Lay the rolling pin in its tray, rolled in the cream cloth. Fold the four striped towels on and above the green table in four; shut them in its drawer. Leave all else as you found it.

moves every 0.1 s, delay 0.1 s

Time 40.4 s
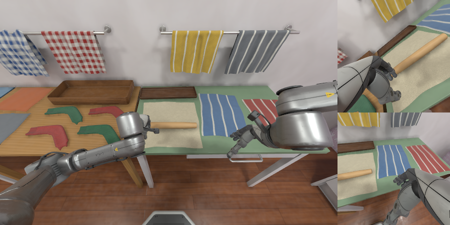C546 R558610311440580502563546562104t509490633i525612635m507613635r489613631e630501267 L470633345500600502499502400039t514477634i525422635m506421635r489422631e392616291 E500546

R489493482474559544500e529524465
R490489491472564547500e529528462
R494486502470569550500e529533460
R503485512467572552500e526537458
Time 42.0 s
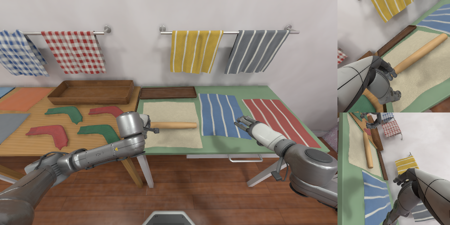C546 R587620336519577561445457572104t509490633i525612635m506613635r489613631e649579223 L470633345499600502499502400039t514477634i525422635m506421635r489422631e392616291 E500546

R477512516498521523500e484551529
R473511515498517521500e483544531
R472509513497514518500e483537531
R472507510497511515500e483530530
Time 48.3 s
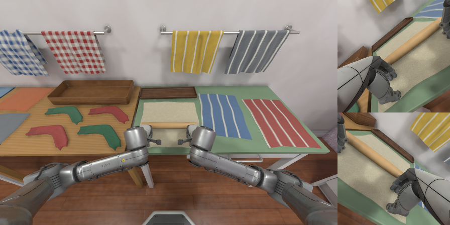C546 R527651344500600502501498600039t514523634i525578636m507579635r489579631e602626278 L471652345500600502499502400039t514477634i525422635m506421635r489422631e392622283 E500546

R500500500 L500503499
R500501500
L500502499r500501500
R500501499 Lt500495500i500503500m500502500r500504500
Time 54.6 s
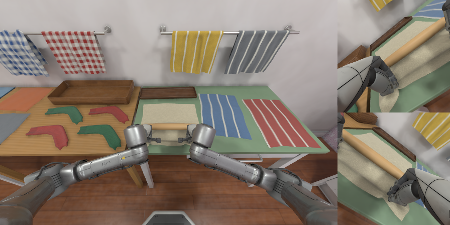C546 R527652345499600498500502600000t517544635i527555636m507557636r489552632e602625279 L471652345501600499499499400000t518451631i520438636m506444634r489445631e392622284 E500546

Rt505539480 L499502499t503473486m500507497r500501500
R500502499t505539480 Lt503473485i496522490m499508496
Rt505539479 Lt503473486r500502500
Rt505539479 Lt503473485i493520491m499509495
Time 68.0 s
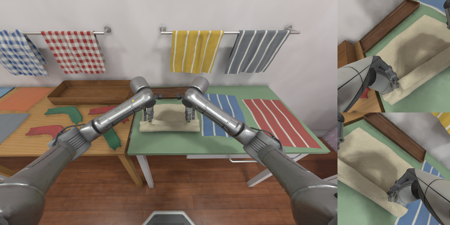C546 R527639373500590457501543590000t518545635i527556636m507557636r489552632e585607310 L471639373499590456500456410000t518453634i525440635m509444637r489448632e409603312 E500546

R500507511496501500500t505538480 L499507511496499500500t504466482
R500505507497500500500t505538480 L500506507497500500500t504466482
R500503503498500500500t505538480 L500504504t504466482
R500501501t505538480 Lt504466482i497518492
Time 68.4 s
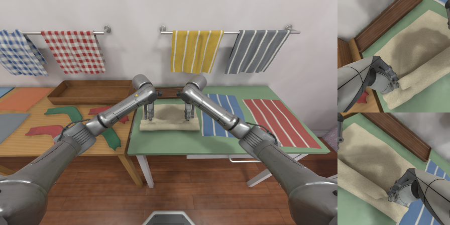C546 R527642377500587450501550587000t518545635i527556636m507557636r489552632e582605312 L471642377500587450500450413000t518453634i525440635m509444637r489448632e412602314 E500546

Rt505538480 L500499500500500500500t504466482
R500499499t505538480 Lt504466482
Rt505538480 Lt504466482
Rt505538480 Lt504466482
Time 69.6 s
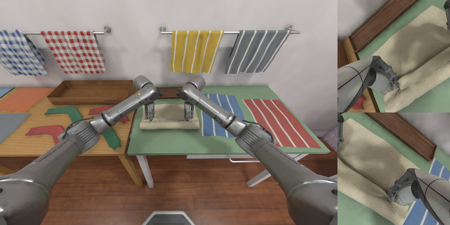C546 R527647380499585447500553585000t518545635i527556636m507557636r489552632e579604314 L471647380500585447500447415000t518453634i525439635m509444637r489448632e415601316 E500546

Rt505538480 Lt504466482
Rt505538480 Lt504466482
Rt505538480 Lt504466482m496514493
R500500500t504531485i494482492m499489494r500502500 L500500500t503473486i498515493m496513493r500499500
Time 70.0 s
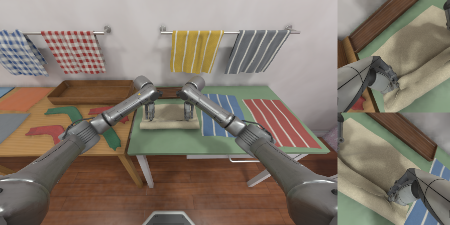C546 R527647380499585447500553585000t518545635i527556636m507557636r489552632e579605314 L471647380500585447500447415000t518452634i525439635m508443637r489448632e415601316 E500546

R500500501t502517494i496490496m499493497 L500500501t501487495i499510498m498506496r500497500
R500500501t500500499i497501499m499500499r500507500 L500500502t499505500i500502500m502496498r500492500
R500499501m499497499r500503500 Lt499505501i499503500m502497499r500494500
R500499501t500497500i497502499m500501499r500505500 L500499501t498510501i499501499m501493499r500493500
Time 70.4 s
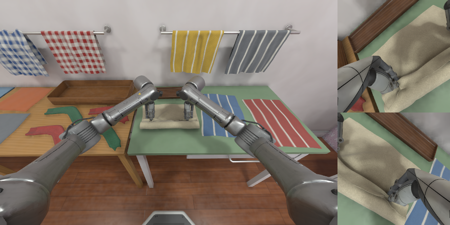C546 R527647381499585447500553585000t517544635i526559636m506557636r489557632e579604314 L471647381500585447500447415000t518455634i525439636m506442635r489442632e416601316 E500546

R500499502t500499500i498499499m500500499r500501500 L500499502i499502499m501496499r500498500
R500500502t499496499i499502499m500504499r500504500 L500500502499500500500t499507500i500497500m500495500r500496500
R500500502t500498499i500501499m500501499r500501500 L500500502t500501500i500498500m500499500r500498500
R500500501t499496499i500504499m500504500r500504500 Lt500503500i500495500m500497500r500495500
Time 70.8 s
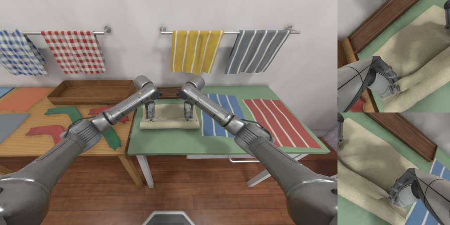C546 R527647382499585447500553585003t517541634i524560635m507559635r489560632e578604315 L471648382500584446500446416008t516463634i525439635m507437635r489438632e417600317 E500546

R500499501t499495500i501506500m500506500r500506500 L500499501t499505500i500492500m500494500r500493500
R500499500t499492501i501509501m500510501r500509500 Lt499509500i500490500m500491500r500490500
Rt498491500i501510501m500510500r500510500 L500499500r500493500
Rt499493500
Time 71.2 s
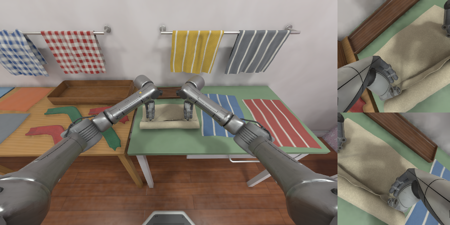C546 R527648383499585447500553585020t516533634i525569635m507569635r489569631e578603315 L471648383500584446500446416024t515470634i525429635m507429635r489428632e417600317 E500546

Rr500504500 Lt500501500
hold
R501499500 L500499500
R501498503501500500500 L500498503502501500500
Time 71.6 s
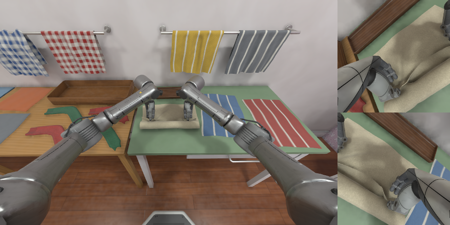C546 R527648383499585447500553585027t515529634i525572635m507572635r489573631e578603315 L471648383500584446500446416026t515471634i525428635m507428635r489427632e417600317 E500546

R500496507502500500500 L500496506503501500500
R500494511503500500500 L500494510504500501500
R500492512505500499500 L500492512505500501500
R500489509507500499500 L501490509507500500500
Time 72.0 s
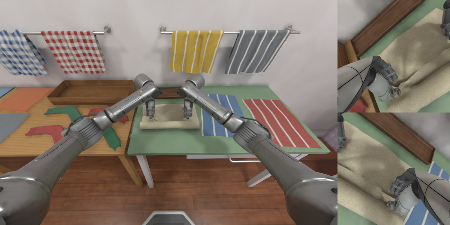C546 R527646387500587450501550587027t515529634i525572635m507572635r489573631e577601316 L471646387499587451499451413026t515471634i525428635m507428635r489427632e418598318 E500546

R500487503509500500500 L500487504509500500500
R500484498511500500500 L500484498511500500500
R500482496512500500500e515503494 L500482496512500500500
R500481495512500500500 L500481494512500499500
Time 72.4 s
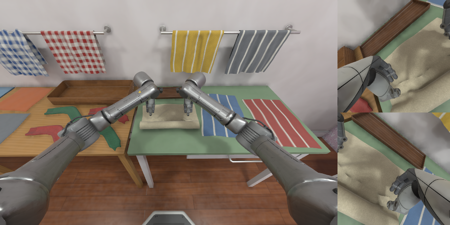C546 R527640388500593464501536593027t515529634i525572635m507572635r489573631e582602314 L471640389499593464499464407026t515471634i525428635m507428635r489427632e414600316 E500546

R500480494512500500500 L500480494512500500500e486501494
R500480493511500500500 L500480493511500500500
R500482493509500500500 L500482493509500500500
R500486494506500500500 L500486494506500500500
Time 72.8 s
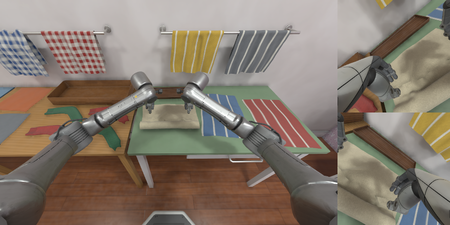C546 R527633387500598479501521598027t515529634i525572635m507572635r489573631e587604312 L471633387499598479499479402026t515471634i525428635m507428635r489427632e408601314 E500546

R500490495504500500500 L500490495504500500500
hold
hold
R500499499
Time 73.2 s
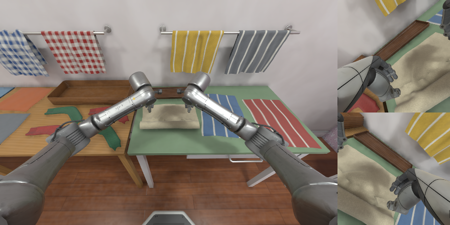C546 R527631386500598483501517598027t515529634i525572635m507572635r489573631e588604311 L471631386499599483499483401026t515471634i525428635m507428635r489427632e406601313 E500546

hold
Lt500499500i500498501
Lt501493500i501487502m500491503r500497500
Lt507463493i503456496m500463505r499487502
Lt512440479i504432480m499430492r497455499
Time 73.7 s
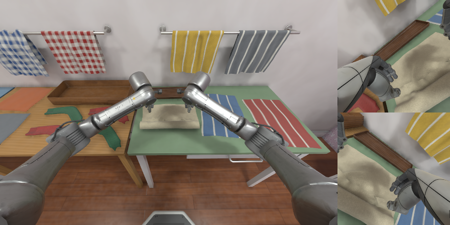C546 R527631386500598482501518598027t515529634i525572635m507572635r489573631e588604311 L471631386499598483499483402029t516467634i525419637m507423637r489426632e407601313 E500546

Lt513436468i503436470m498422474r494429482
Lt510457472i501465477m498451477r493435472
Lt505480483i500488489m499482487
Li500494494m499491491
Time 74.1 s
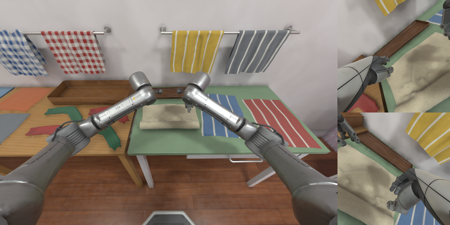C546 R527631386500598482501518598027t515529634i525572635m507572635r489573631e588604311 L471631386499598483499483402037t529399605i529350610m505341617r482351613e407601313 E500546

Lr500496496
Rt500501500i500502500
Rt502513500i501513502m500509503r500503500 Li500500499r500499499
Rt506535494i503546495m500537505r499513502
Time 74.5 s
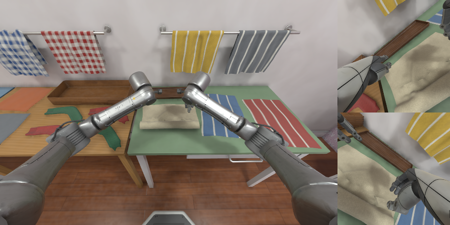C546 R527631386500598482501518598027t515530634i525574635m507572635r489573631e588604311 L471631386499598483499483402040t530396601i529345605m504334610r481343605e407601313 E500546

Rt512560479i503570478m499570493r497545499
Rt513562467i502563470m498578474r494571482
Rt510543471i500533479m498549477r493565472
Rt504519484i500510491m499519486
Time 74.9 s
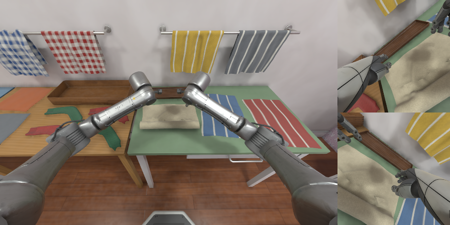C546 R527631386500598482501518598040t528593612i529647613m505651624r484633625e588604311 L471631386499598483499483402040t530396601i529345605m504334610r481343605e407601313 E500546

Ri500505494m500509491
Rt500502498r499504496
R500500498501500500500r500502498 L500499498501500500500
R500501496503500500500 L501500496503500500500
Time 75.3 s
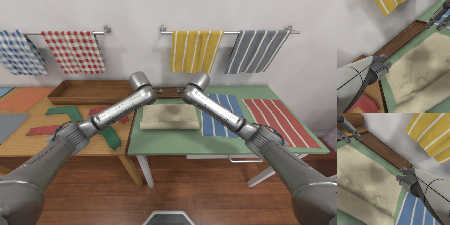C546 R527631386500598482501518598039t530604602i529654605m505665611r481656606e588604311 L471631386499598483499483402040t530396601i529345605m504334610r481343605e406601313 E500546

R499502492505500500500 L501502492505500500500
R498504488507500500500 L502504488507500500500
R498506486509500500500 L502506486509500500500
R498509484512500500500 L502509484511500500500
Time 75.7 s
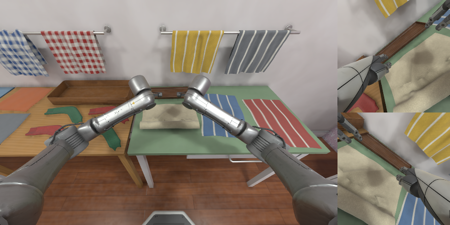C546 R527632383500600490501510600039t530605601i529655605m505666610r481657605e591609306 L472632383499600491499491400040t530396601i529345605m504334610r481343605e404605308 E500546

R498511483513500500500 L502511483513500500500
R498513483513500500500 L502512483514500500500
R498513483513500500500 L502513483513500499500
R498513484513500500500 L502513484513500499500
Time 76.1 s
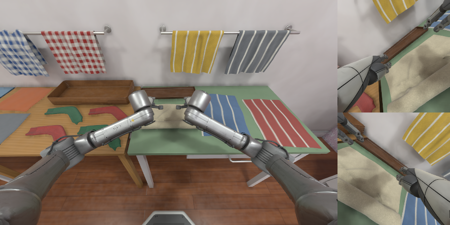C546 R526637378500600509501491600039t530605601i529655605m505666610r481657605e594617297 L472636378500600509499509400040t530396601i529345605m504334610r481343605e400613299 E500546

R499514485514500500500 L501514485513500500500
R500515486514500500500 L501514486513500500500e493515478
R500516486513499500500 L501515487513500500500e493515478
R499516487513499500500 L500516488514500500500e495515476
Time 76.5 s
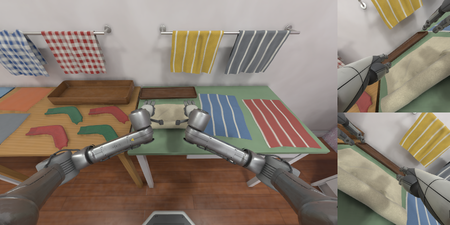C546 R526642373500596528501472596039t530605601i529655605m505666610r481657605e597624286 L473642373500596527500527404040t530396601i529345605m504334610r481343605e397620290 E500546

R500517489513500500500 L500517488514500500500e496516475
R500517489514500501500 L500518489513500500500
R500518490513500501500e503512476 L500518490513500500500
R500517491512500500500e501509480 L500517491512500500500
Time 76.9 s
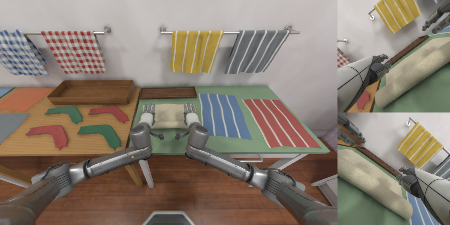C546 R525648369500589546500454589039t530605601i529655605m505666610r481657605e599629275 L473648370500589545500545411040t530396601i529345605m504334610r481343605e396626280 E500546

R500515493510500500500 L500515492510501500500
R500512495508500500500 L500511495507500499500
R500508496505500500500 L500508497505500499500
L500504498
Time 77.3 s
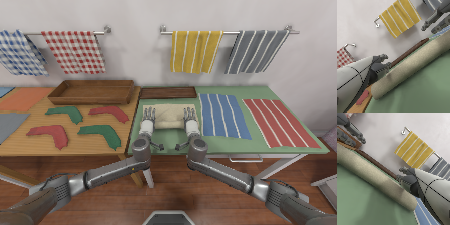C546 R525654368500582557500443582039t530605601i529655605m505666610r481657605e599632269 L473654368500583557500557417040t530396601i529345605m504334610r481343605e396629274 E500546

hold
hold
hold
R500500499
L500500499
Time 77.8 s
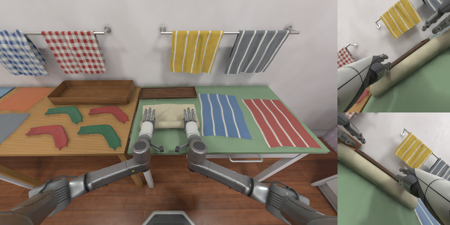C546 R525655367500582558500442582039t530605601i529655605m505666610r481657605e599632269 L473655368501582557500557418040t530396601i529345605m504334610r481343605e396630274 E500546

hold
R500500500
L500500500
R500500500
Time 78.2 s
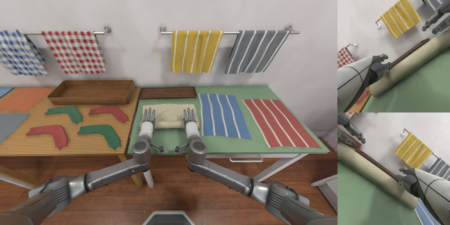C546 R525655367500582558500442582039t530605601i529655605m505666610r481657605e599632269 L473655368501582557500557418040t530396601i529345605m504334610r481343605e396630274 E500546

R500501499 L500500499
L500500499
hold
hold
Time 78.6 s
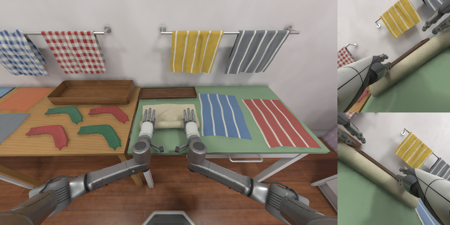C546 R525656367500582558500442582039t530605601i529655605m505666610r481657605e598633269 L473655368501582557500557418040t530396601i529345605m504334610r481343605e396630274 E500546

R500500500 L500500499
hold
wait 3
R501500499 L500500500
R501501499
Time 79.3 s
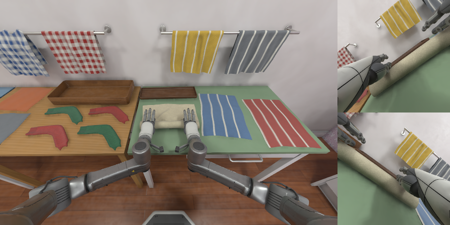C546 R525656368500582558500442582039t530605601i529655605m505666610r481657605e598633269 L473656368501582557500557418040t530396601i529345605m504334610r481343605e396630274 E500546

L500500499
R500500499 L500500499
R499500499 L500501499
hold
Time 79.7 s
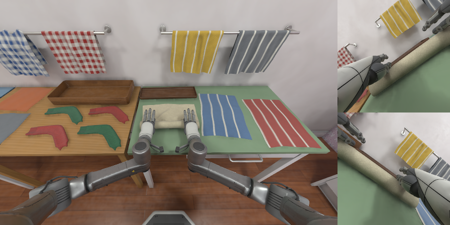C546 R525656368500582558500442582039t530605601i529655605m505666610r481657605e598633268 L473656368501582557500557418040t530396601i529345605m504334610r481343605e396630273 E500546

R500500499 L500500499
R500500500 L500501500
R500501502 L500502501
R500500504 L500502503
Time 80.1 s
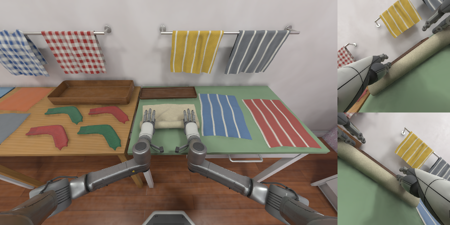C546 R525657368500582558500442582039t531605601i529655605m505666610r481657605e598633269 L473657368501582558500558418039t531395600i529345605m504334610r481343605e396630273 E500546

R500499506 L500501506
R500500508 L500500509t500500501
R500500509 L500500510
R501500510 L500500511t500502502
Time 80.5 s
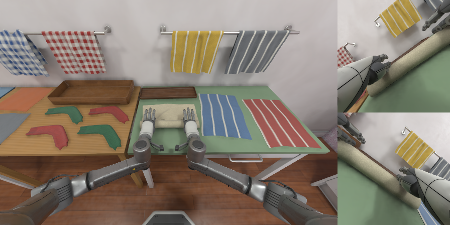C546 R525657371500582558500442582039t531606600i529655605m505666610r481657605e597632271 L473657372501582557500557418038t531394600i529345605m504334610r481343605e397630275 E500546

R500500511 L501499511
R500500511t500499502 L500499511t499502503
R500500511 L500500511
R500500511t499498502 L500500511
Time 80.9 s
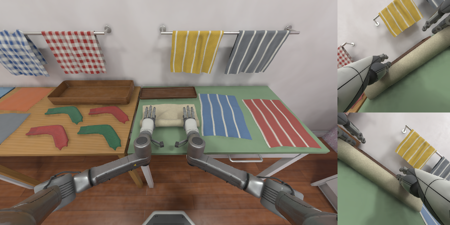C546 R525657376500582558500442582039t531605600i529655605m505666610r481657605e596632273 L473657376501582557500557418039t530395601i529345605m504334610r481343605e399629278 E500546

R500499512 L501500511
R500499511t499497503 L500499511t500499499
R501500511 L500499512t500499498
R501501511t499498503 L500499512
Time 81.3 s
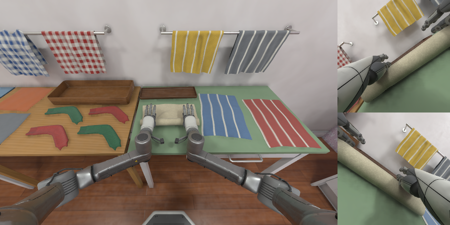C546 R525657381500582558500442582038t531606599i529655605m505666610r481657605e594631276 L473657381501582557500557418039t531395600i529345605m504334610r481343605e401628281 E500546

R501501512t499497504 L500500511t500502502
R501500512 L500500511500500501500
R500499511 L500501511t499504505
R500500511 L500501512t499503504
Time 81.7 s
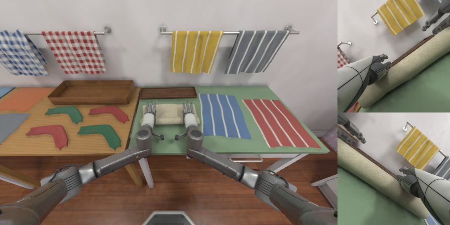C546 R525657386500582558500442582040t530604602i529655605m505666610r481657605e593630280 L473657386500582557499557418039t531395600i529345605m504334610r481343605e402627284 E500546

R500501511 L500501511t499503504
R500501512 L500501511
R500500510 L500500510t499502503
R500500508 L500500508
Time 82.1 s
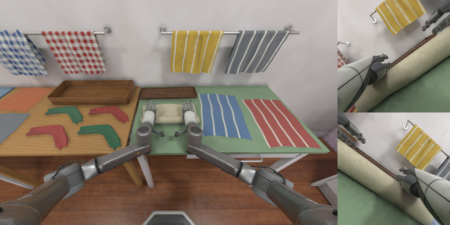C546 R525657391500582557500443582040t530604601i529655605m505666610r481657605e591629282 L473657391500582557499557418041t530397603i529345605m504334610r481343605e404626286 E500546

R500500506 L500499506
R500500504 L501499503t500500499
L501500501t500499499
Lt500499499
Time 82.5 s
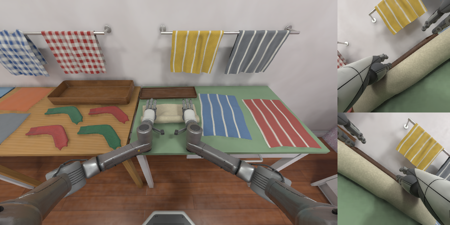C546 R525657393500582557500443582040t530604602i529655605m505666610r481657605e590629283 L473656393500582557499557418040t530396602i529345605m504334610r481343605e404626287 E500546

Rt500499501 L500501499
Lt500500499
hold
Rt500499501
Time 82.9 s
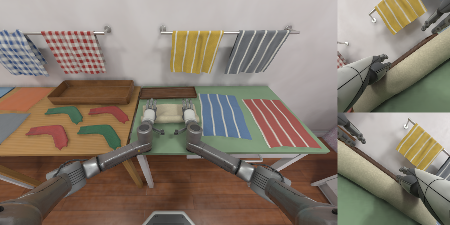C546 R525657393500582557500443582040t530604602i529655605m505666610r481657605e590629283 L473656393500582557499557418039t531395600i529345605m504334610r481343605e404626287 E500546

Lt500500499
Lt500501501
R501501501t500500501 L499502501t500501502
R501502503 L500502503
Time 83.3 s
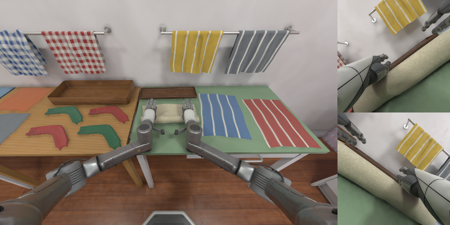C546 R525657393500582557500443582040t530604601i529655605m505666610r481657605e590629284 L473656393500582557499557418038t531394598i529345605m504334610r481343605e404626288 E500546

R500501505 L500501505
R500500507 L500500507t499502502
R500500509t500499501 L500500508t499503503
R500500510 L500500510t499502503
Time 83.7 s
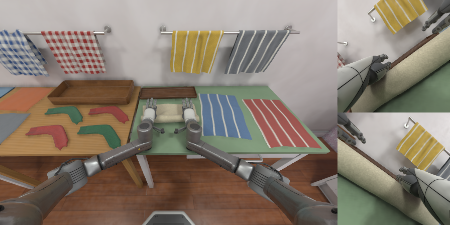C546 R525657396500582557500443582040t530605601i529655605m505666610r481657605e589628285 L473656396500582557499557418039t531395600i529345605m504334610r481343605e406625289 E500546

R500500511 L500500511501500500500t500501502
R500500511 L500500511t500501502
R500500511 L500499511t500500499
R500500511 L500498511t500499499
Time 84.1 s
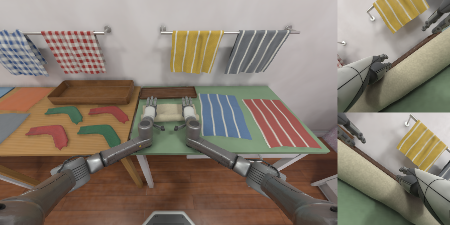C546 R525657400500582557500443582040t530604601i529655605m505666610r481657605e587627288 L473657400500582557499557418040t530396602i529345605m504334610r481343605e408625291 E500546

R501500511 L500499511
R501499511 L500499511
R500499511 L500500511
R500500511t500500499 L500500512
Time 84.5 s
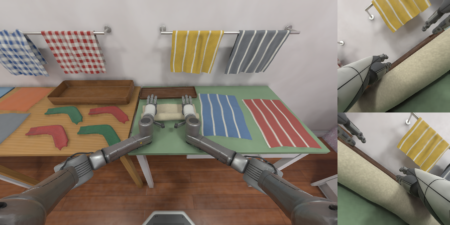C546 R526658405500582557500443582040t530604602i529655605m505666610r481657605e585626290 L473657405500582558499558418040t530396602i529345605m504334610r481343605e410624294 E500546

R500499511 L500501511
R500499511 L500500511
R500500511 L500500511
R500500510t500501500 L500499511
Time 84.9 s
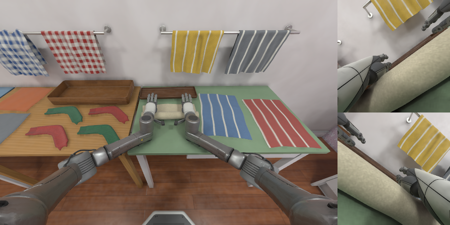C546 R525658410500582557500443582040t530604601i529655605m505666610r481657605e582625293 L473658410500582558499558418040t530396602i529345605m504334610r481343605e413622296 E500546

R500500511 L500500511
R500501512 L500500512
R500502511 L500500511
R501503509 L500501509
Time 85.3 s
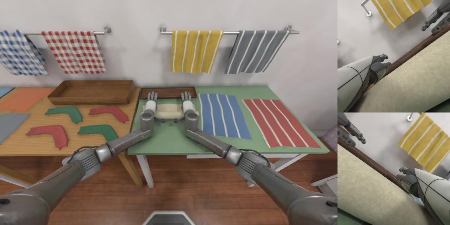C546 R525658415500582558500442582039t531605601i529655605m505666610r481657605e580624297 L473658416500582558499558418040t530396602i529345605m504334610r481343605e416621300 E500546

R502503508500501499500 L500502507
R502503507 L501502506
L500502505
hold
